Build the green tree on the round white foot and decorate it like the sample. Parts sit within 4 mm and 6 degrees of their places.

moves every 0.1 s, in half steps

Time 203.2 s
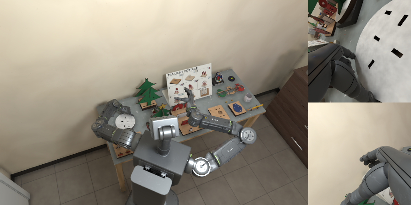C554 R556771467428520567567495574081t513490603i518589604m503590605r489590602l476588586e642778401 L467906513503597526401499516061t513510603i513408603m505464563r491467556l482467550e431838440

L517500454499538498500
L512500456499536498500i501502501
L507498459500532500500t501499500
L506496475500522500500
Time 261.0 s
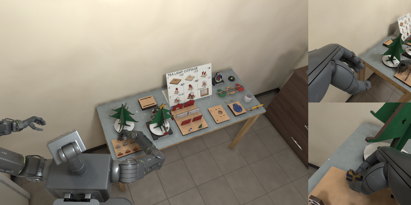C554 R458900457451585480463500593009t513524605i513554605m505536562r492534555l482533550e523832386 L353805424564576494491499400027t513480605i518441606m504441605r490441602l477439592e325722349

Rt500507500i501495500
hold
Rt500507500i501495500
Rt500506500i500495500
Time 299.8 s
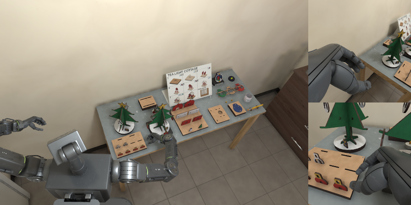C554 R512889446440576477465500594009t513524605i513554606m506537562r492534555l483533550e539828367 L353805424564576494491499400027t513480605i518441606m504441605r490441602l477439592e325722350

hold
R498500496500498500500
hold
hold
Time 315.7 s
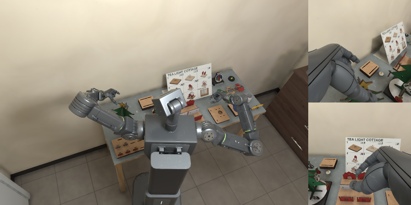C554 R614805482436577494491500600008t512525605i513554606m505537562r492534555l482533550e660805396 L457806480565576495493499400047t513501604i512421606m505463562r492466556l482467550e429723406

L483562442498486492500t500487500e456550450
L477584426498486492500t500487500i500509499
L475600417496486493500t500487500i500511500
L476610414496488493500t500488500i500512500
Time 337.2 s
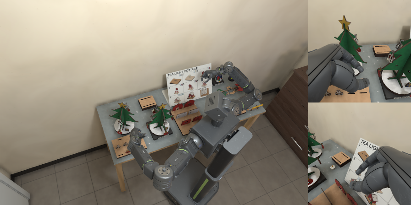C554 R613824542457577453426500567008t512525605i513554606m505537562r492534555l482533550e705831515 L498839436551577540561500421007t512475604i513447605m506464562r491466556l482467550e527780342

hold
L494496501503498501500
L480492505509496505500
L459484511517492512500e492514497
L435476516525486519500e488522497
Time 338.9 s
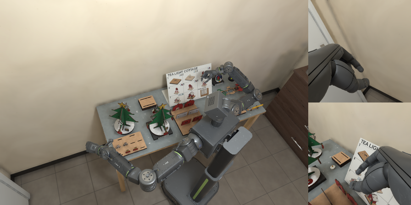C554 R613824542457577453426500567008t512525605i513554606m505537562r492534555l482533550e705831515 L417852415473588539593535485007t512475604i513447605m506464562r491466556l482467550e510809348

L504658462450506433500
L540644496460532428500e458560560
L568618525475552430500e462552563
L583586551493568435500e465540566
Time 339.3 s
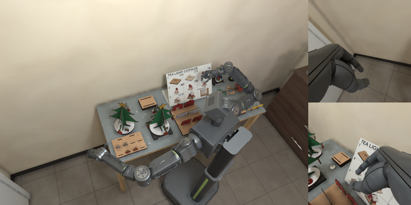C554 R613824542457577453426500567008t512525605i513554606m505537562r492534555l482533550e705831515 L424876413515597520594492466007t512475604i513447605m506464562r491466556l482467550e503819357

L587552569509576445500
L584524577524580457500
L578500578533578468500e473532564
L566486572540572478500e480520559
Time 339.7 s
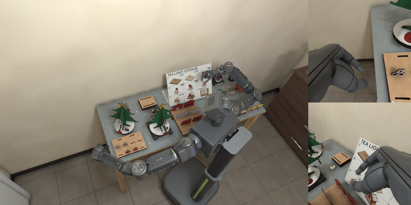C554 R613824542457577453426500567008t512525605i513554606m505537562r492534555l482533550e705831515 L438880425546587517566479428007t512475604i513447605m506464562r491466556l482467550e499825367

L556474564542562486500
L543472552541550493500
L533472540537540498500
L523478529529528499500
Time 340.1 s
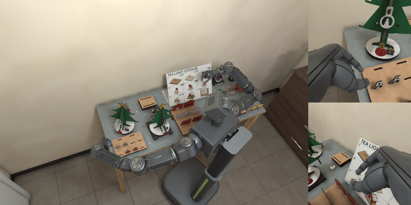C554 R613824542457577453426500567008t512525605i513554606m505537562r492534555l482533550e705831515 L445876434555581521542495409007t512475604i513447605m506464562r491466556l482467550e496827374

L515486517518516500500
Le495500509
L504496503
hold
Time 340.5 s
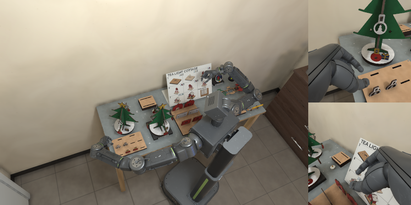C554 R613824542457577453426500567008t512525605i513554606m505537562r492534555l482533550e705831515 L447875436557579523538500407007t512475604i513447605m506464562r491466556l482467550e496828376

hold
hold
L498516496
L496534495500502500500
L495554494
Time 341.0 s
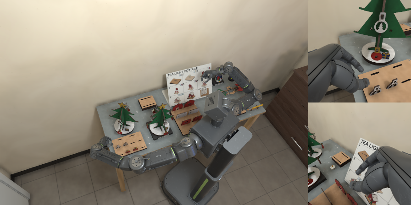C554 R613824542457577453426500567008t512525605i513554606m505537562r492534555l482533550e705831515 L446877435557579523538500407007t512475604i513447605m506464562r491466556l482467550e496829378

L497564495
L503566496499500498500
L506558499
L506538499
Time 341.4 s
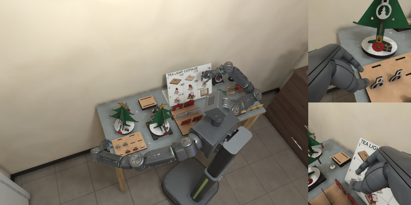C554 R613824542457577453426500567008t512525605i513554606m505537562r492534555l482533550e705831515 L446887435558579523537500407007t512475604i513447605m506464562r491466556l482467550e496834384

L506518499
hold
hold
hold
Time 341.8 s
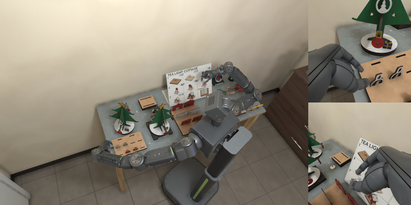C554 R613824542457577453426500567008t512525605i513554606m505537562r492534555l482533550e705831515 L446890435558579522537499407007t512475604i513447605m506464562r491466556l482467550e496835384

L510516502
L516534506501500502500
L524546508
L527546509
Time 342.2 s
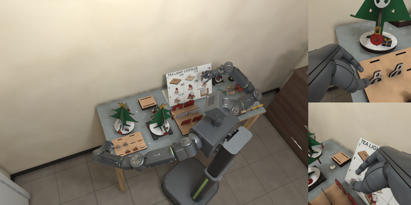C554 R613824542457577452426500567008t512525605i513554606m505537562r492534555l482533550e705831515 L448894436557579523537500407007t512475604i513447605m506464562r491466556l482467550e497837384

L524542508
L521534507
L515520504
hold
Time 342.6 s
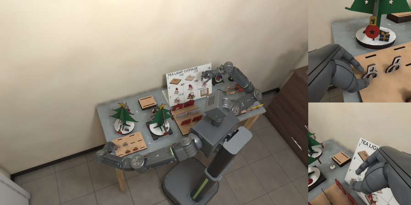C554 R613824542457577452426500567008t512525605i513554606m505537562r492534555l482533550e705831515 L452900437557579523537500407007t512475604i513447605m506464562r491466556l482467550e498840383

hold
Lt500498500i500502500
Lt500496500i500504500
Lt500496500
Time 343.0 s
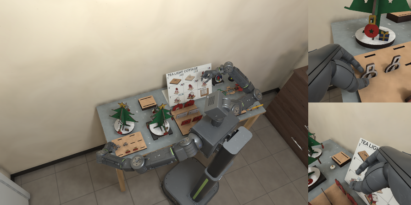C554 R613824542457577453426500567008t512525605i513554606m505537562r492534555l482533550e705831515 L452900437557579523537500407005t513473604i513448605m506464562r491466556l482467550e498840382

Lt500496500i500504500
Lt500496500i500504500
Lt500496500i500504500
Lt500496500i501505500
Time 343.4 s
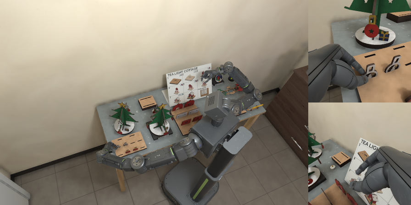C554 R613824542457577453426500567008t512525605i513554606m505537562r492534555l482533550e705831515 L452900437557579523537500407000t513469604i513453605m506464562r491466556l482467550e498840382

Lt500496500i501505500
Lt500498499i500503499
Lt501495498i501505498m500500498r500500498l501500499
Li501505498m500500497l501500498
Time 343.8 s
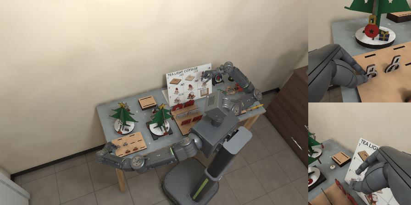C554 R613824542457577453426500567008t512525605i513554606m505537562r492534555l482533550e705831515 L452900437557579523537500407000t513469605i514456606m506464562r491466555l482467550e498840382

L502500499t501491498i501506498r500500497
Lm500500497l500500498e496494502
Lr500500498
hold
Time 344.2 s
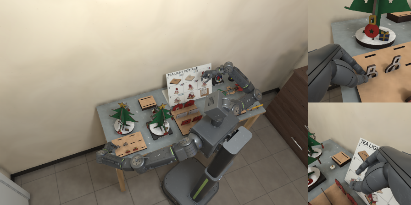C554 R613824542457577453426500567008t512525605i513554606m505537562r492534555l482533550e705831515 L452900437557579523537500407000t513468605i514456605m506464558r491467552l482467547e498839382

Lm500500498r500499498l500499499
hold
hold
L502480499
L500462500501498502500
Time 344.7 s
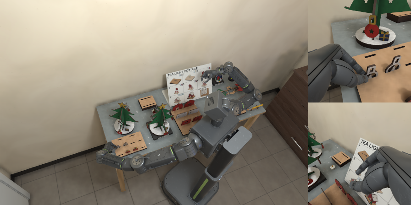C554 R613824542457577452426500567008t512525605i513554606m505537562r492534555l482533550e705831515 L452900437557579523537500407000t513468605i514456605m506464556r492466551l482466546e498839382

L495440509503484501500
L491426518503470501500
L482420540504460500500
L472418561505454502500
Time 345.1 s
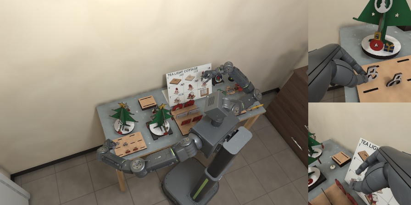C554 R613824542457577453426500567008t512525605i513554606m505537562r492534555l482533550e705831515 L450890440553579530549501413000t512469605i514457605m506464556r492466551l482466546e498833373

L463422580505454502500
L457424594505454502500
L454430602505454502500
L455432609505456502500e483480546
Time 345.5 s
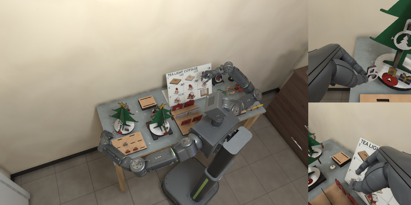C554 R613824542457577453426500567008t512525605i513554606m505537562r492534555l482533550e705831515 L443878455543579544570502428000t512469605i514457605m506464556r492466551l482466546e497829374

L457436612505456502500e481474556
L462440614506456504500
L468444612506454504500
L477450607505452502500t502491497i501504499
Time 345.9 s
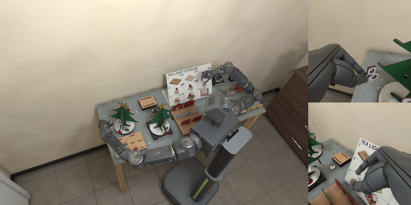C554 R613824542457577453426500567008t512525605i513554606m505537562r492534555l482533550e705831515 L436868474530578555585505448000t512469605i514457605m506464556r492466551l482466546e494825384

L490456594504452503500
L507464579504452503500
L526474554504454503500
L535480532506458504500
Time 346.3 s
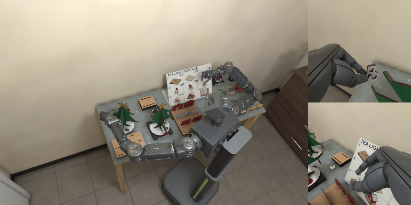C554 R613824542457577452426500567008t512525605i513554606m505537562r492534555l482533550e705831515 L435863488513578562596506472000t513467605i514455606m506464556r492466551l482466546e492819391

L529486513506470504500
L515490504
hold
hold
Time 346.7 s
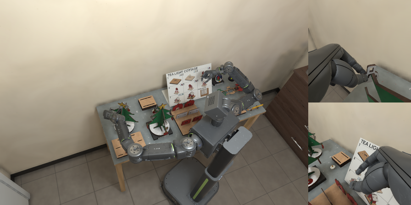C554 R613824542457577452426500567008t512525605i513554606m505537562r492534555l482533550e705831515 L438861490504576565599508485000t513467605i514455606m506464556r492466551l482466546e492819390

hold
hold
L508502494503494496500
L512504492505490496500
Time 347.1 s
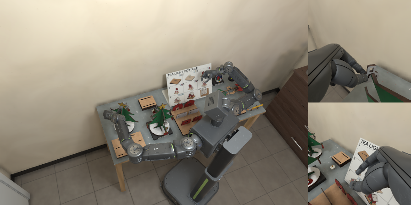C554 R613824542457577452426500567008t512525605i513554606m505537562r492534555l482533550e705831515 L439861490503576565599507487000t513467605i514455606m506464556r492466551l482466546e492819390

L514504493505490496500
L513500494
L513498496
L512498497
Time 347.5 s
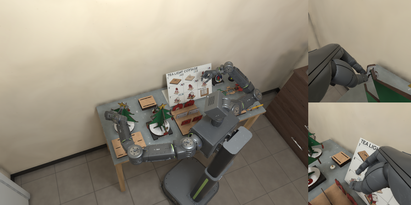C554 R613824542457577452426500567008t512525605i513554606m505537562r492534555l482533550e705831515 L441862489502575566599506490000t513467605i514455606m506464556r492466551l482466546e492820388

hold
hold
hold
L501500497
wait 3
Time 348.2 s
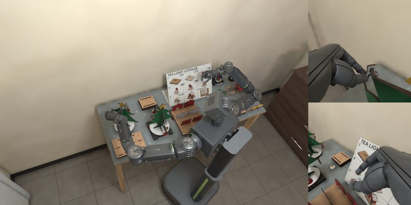C554 R613824542457577452426500567008t512525605i513554606m505537562r492534555l482533550e705831515 L441862489502575566599506490000t513467605i514455606m506464556r492466551l482466546e492820388

Lt502492498i500507498
L499498498
hold
hold
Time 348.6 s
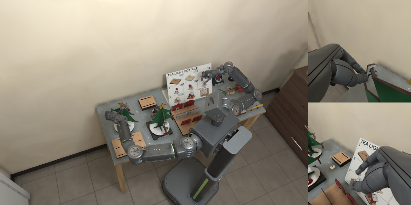C554 R613824542457577452426500567008t512525605i513554606m505537562r492534555l482533550e705831515 L441862489502575566599506490000t513467605i514455606m506464556r492466551l482466546e492820388

L501500497
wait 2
L497498499
L493498499
L489498501
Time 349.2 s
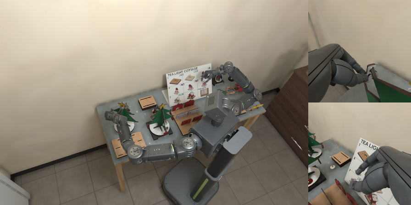C554 R613824542457577452426500567008t512525605i513554606m505537562r492534555l482533550e705831515 L440862489502575566599506490000t513467605i514455606m506464556r492466551l482466546e492820388

L487500502e497492512
hold
L496498500
hold
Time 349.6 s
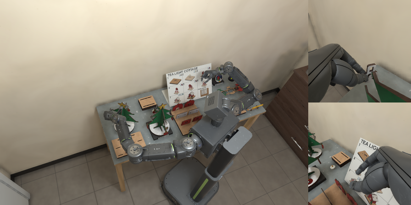C554 R613824542457577452426500567008t512525605i513554606m505537562r492534555l482533550e705831515 L439862489502575567599506490000t513467605i514455606m506464556r492466551l482466546e492819390

hold
hold
L503498496502508504500
L507498496502514508500
L509498496501514506500
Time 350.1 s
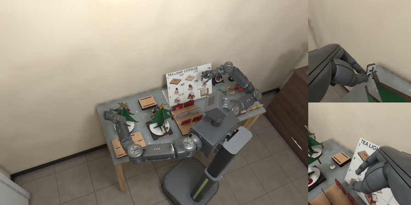C554 R613824542457577452426500567008t512525605i513554606m505537562r492534555l482533550e705831515 L439862489503574567599507487000t513467605i514455606m506464556r492466551l482466546e492819389

L511498495
L511498495501504502500
L512498497
hold
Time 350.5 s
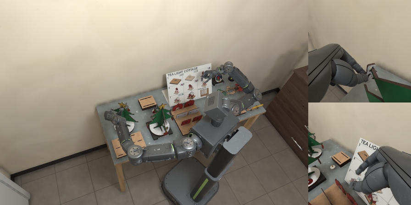C554 R613824542457577452426500567008t512525605i513554606m505537562r492534555l482533550e705831515 L440862489504574567598509483000t514467605i514455606m506464556r492466551l482466546e492819387

hold
hold
Lt500492498
hold
